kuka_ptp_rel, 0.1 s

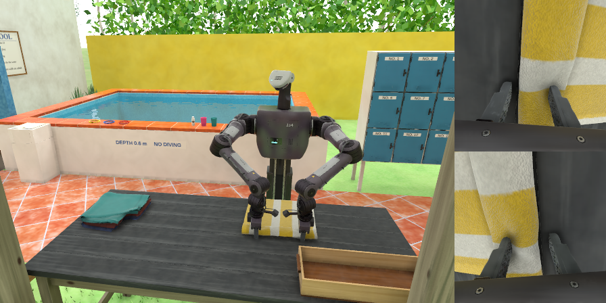R joints 84 18 -115 74 -71 14 57, 460 -109 21, -25 0 -97, 97 0 -25, 48. L joints 84 19 -114 76 -71 13 57, 456 111 21, -26 0 -97, -97 0 26, 47. Torso joints 765. Base. Camera 1750 -44 898, -93 -15 -34, -16 99 -1

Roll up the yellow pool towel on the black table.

R: GRIP(42.6)
L: GRIP(42.0)
